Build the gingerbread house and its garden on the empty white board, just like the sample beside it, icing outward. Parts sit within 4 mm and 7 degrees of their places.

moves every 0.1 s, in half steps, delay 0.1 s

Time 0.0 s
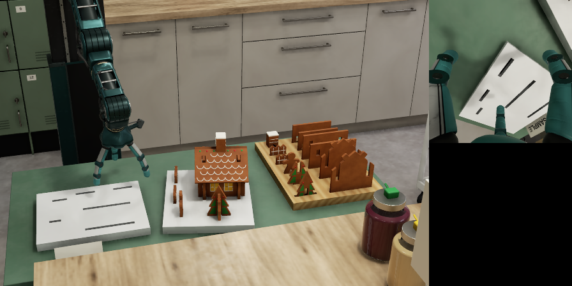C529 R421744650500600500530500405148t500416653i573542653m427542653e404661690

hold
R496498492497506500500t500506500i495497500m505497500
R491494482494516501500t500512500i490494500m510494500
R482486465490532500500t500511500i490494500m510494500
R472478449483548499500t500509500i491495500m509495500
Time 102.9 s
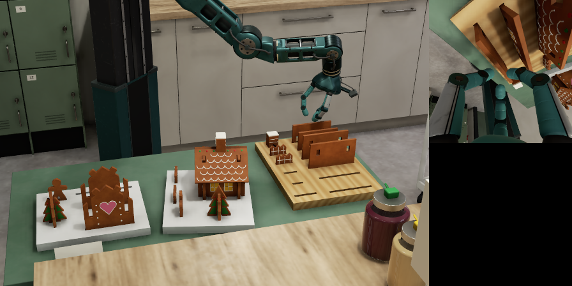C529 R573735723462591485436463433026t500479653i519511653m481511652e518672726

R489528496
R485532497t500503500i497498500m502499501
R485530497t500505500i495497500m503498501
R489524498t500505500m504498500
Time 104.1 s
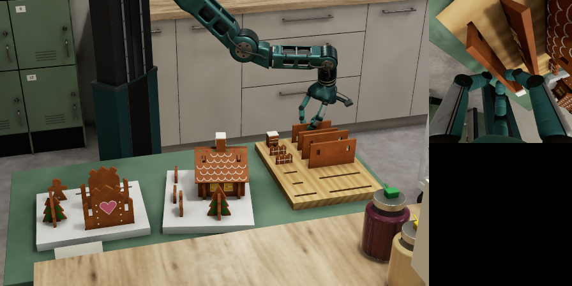C529 R570743722462591485436463433011t500485652i514508654m490506654e515675725

Rt500510495i484491491m513492491
Rt500512494i480489489m517490489
Ri481489489
hold
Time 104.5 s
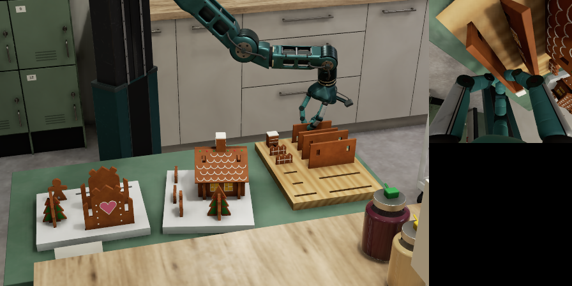C529 R570743722462591485436463433004t500491650i513507653m493504652e515675725

R500496500
R500490500
R500482500
R500476500
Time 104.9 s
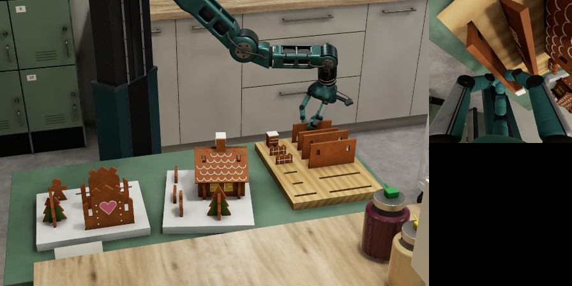C529 R570742722462591485436463433004t500492650i513508653m493504651e515675725

R498468500
R500468500
R500478500500500502500
hold
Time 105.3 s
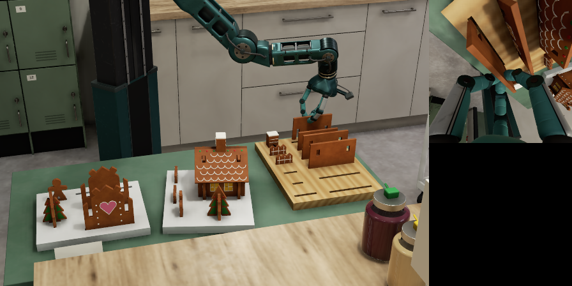C529 R570736722462591485436463433004t500492650i513508653m493504651e515675725

hold
hold
R496490499494496499500
R489478498487492496500
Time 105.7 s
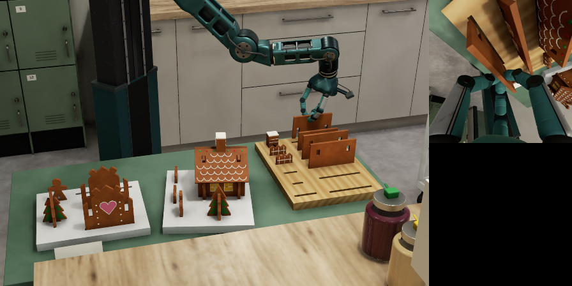C529 R569735722462591484437461433004t500492650i513508653m493504651e514675726

R479464498477488494500
R471452495468488494500
R460442493464488490500
R449438489461492487500
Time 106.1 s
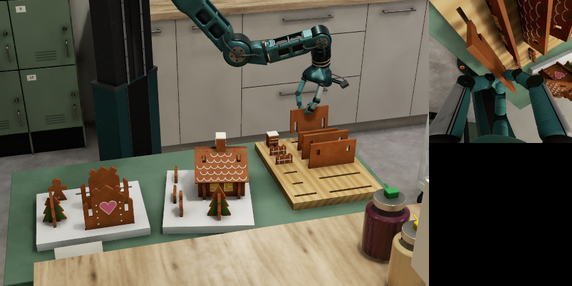C529 R564726721469588463440452436004t500492650i513508653m493504651e507682731

R435440479461496485500
R424446471462500483500
R407456460462504483500
R393466450463506484500
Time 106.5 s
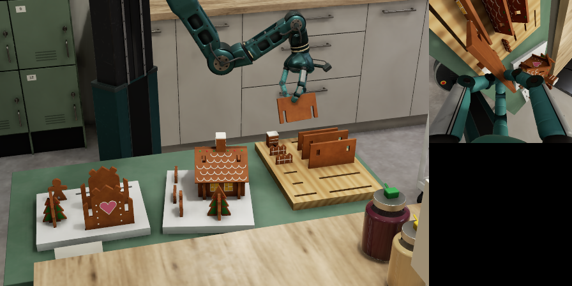C529 R549715715480578441434445450004t500492650i513508653m493504651e491691734

R386476442464506490500
R383484436467504498500
R384488434469504506500
R386490433472502511500
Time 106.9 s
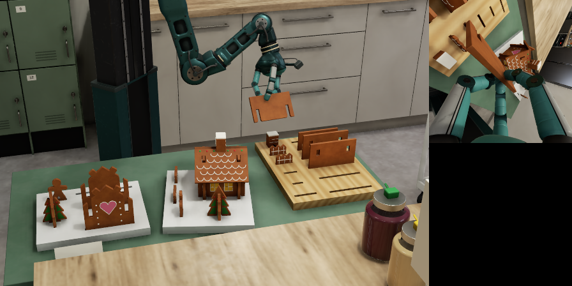C529 R525710702481563425430437465004t500492650i513508653m493504651e469698732

R386492431473502517500
R386490431473504521500
R388488431474506527500
R388484431478506533500
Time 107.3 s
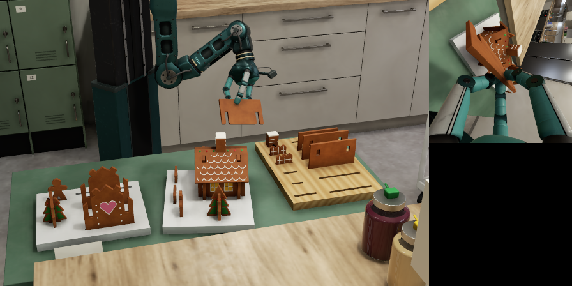C529 R502708687471545416440423479004t500492650i513508653m493504651e449699730

R390482431481508538500
R392478432483512540500
R396472432488516543500
R398470431492518544500
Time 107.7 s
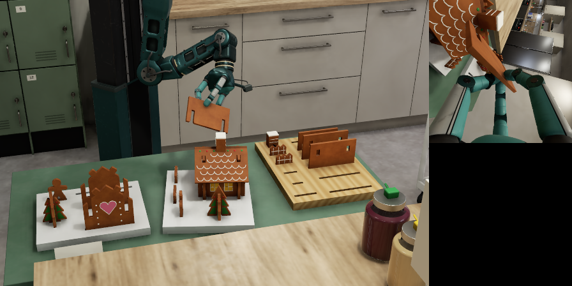C529 R481703675458528414458410491004t500492650i513508653m493504651e440698733

R406470430498518543500
R414472430501518540500
R422476427507516539500
R425482424511514539500
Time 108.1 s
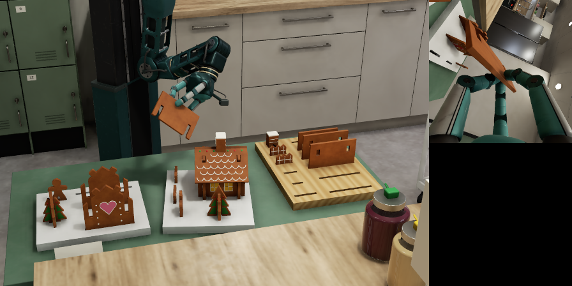C529 R459696659440510421489401495004t500492650i513508653m493504651e443698740

R426484418517510538500
R425486412525506538500
R421490405533502537500
R418494397539498534500
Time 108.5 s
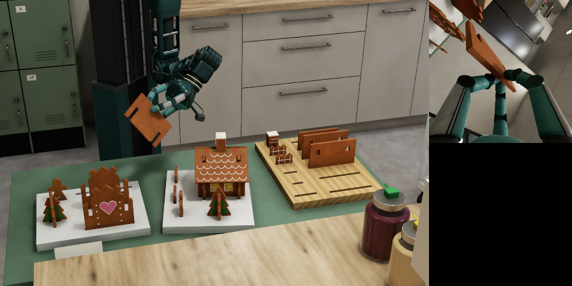C529 R444693643434506425515403479004t500492650i513508653m493504651e454699734

R415500392544492531500
R413504392550486527500
R411510394557478522500
R412516398564472515500
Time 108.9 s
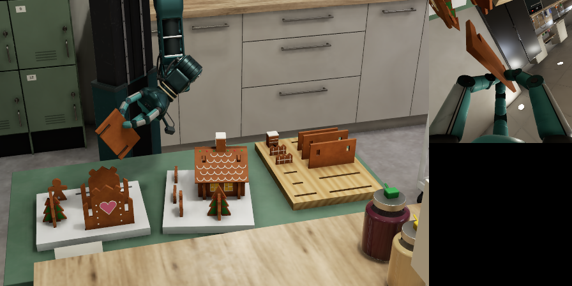C529 R426694621439519423536421451004t500492650i513508653m493504651e458698715

R414524410569468508500
R417532424571466501500
R427538444574462493500
R437544467572460483500
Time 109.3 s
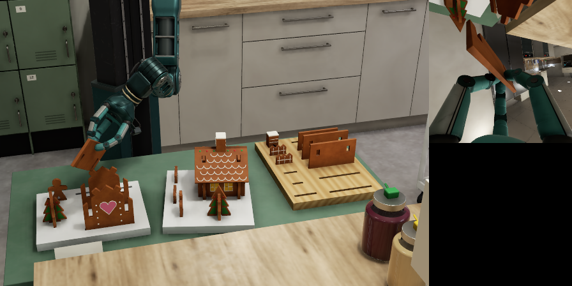C529 R412700607453550427550448431004t500492650i513508653m493504651e454693698

R453546486566460474500
R467548496559460465500
R482542501549460456500
R492536503538464452500
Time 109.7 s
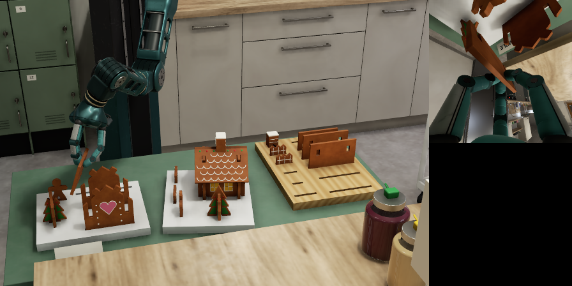C529 R403712605491587452564468430004t500492650i513508653m493504651e439679679

R500524502523472459500
R504514501513482471500
R504504501505490485500
hold
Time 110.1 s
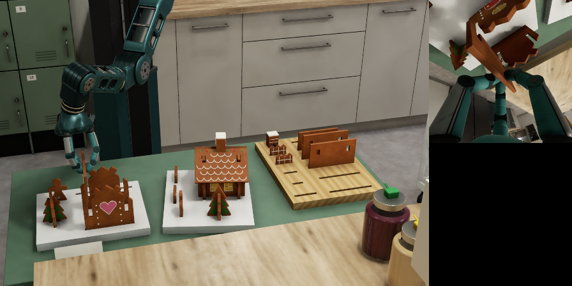C529 R404716605518592464566462435004t500492650i513508653m493504651e431673674

R502498500
hold
hold
R500504500500500498500
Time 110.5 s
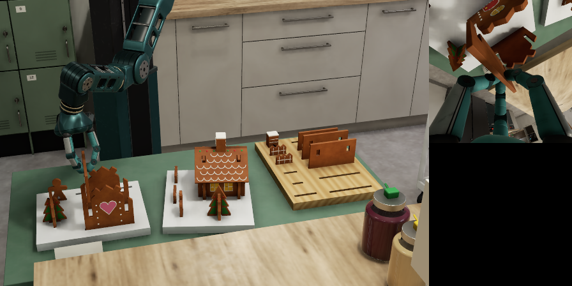C529 R405716605518592464566462435004t500492650i513508653m493504651e431673674

R500508500499500496500
R500510502
R500508502
R500514502
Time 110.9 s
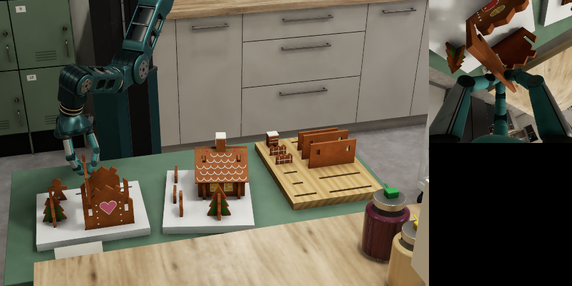C529 R405718605519591464565460436004t500492650i513508653m493504651e431673674

R500522500
R500532500
R500536500
R500534500
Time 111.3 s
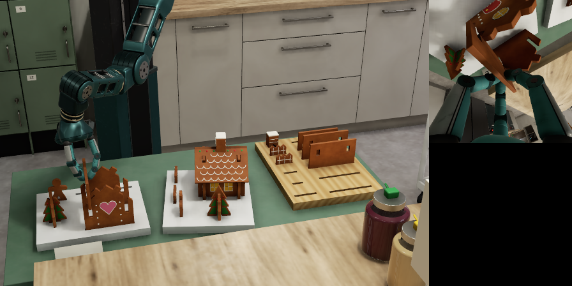C529 R405724605519591464565460436004t500492650i513508653m493504651e431674675

R500530502
R500524502
R500518500
R500516500
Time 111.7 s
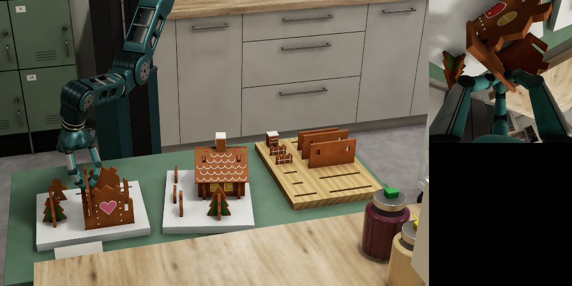C529 R405729605519591464565460436004t500492650i513508653m493504651e431674675

R500516500
hold
hold
hold
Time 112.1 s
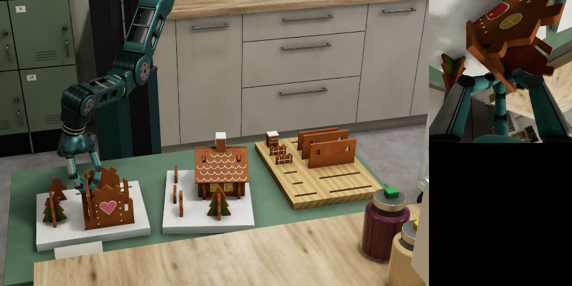C529 R405731605519591464565460436004t500492650i513508653m493504651e431674676

hold
R500512500
R500524500
R500532500
R500532500
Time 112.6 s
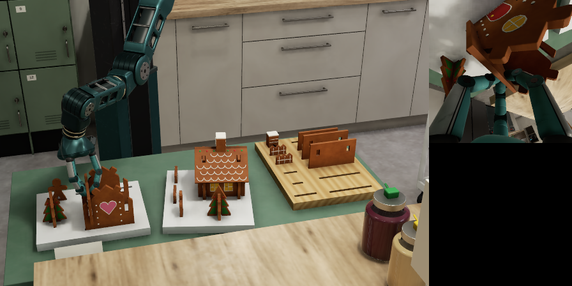C529 R405735605519591464565460436004t500492650i513508653m493504651e431674676

R500526500
R500518500m514492491
R500510502t500502498i487492492m508495494
Rt500493501i497498497m497502499
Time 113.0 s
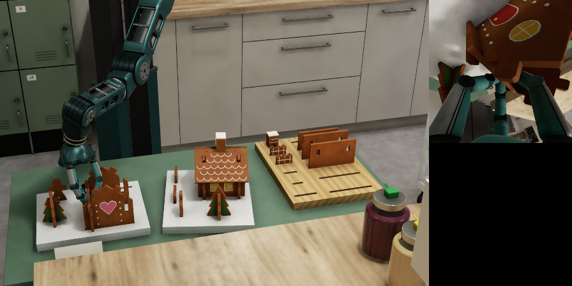C529 R405739605519591464565460436004t500492650i513508653m493504651e431674675

Rt500488503i504503499m489506501
R500500500t500487503i505503499m488507501
Rt500490503i506503500m488507502
Rt500496501i503502501m494503501
